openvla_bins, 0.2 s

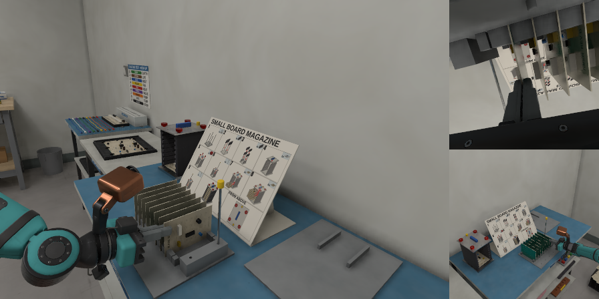R -140 191 599, 75 -1 66, -63 -29 72, 1. Base. Camera 463, 4 -95 -32

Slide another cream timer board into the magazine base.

123 119 120 128 128 128 0 128 128 128
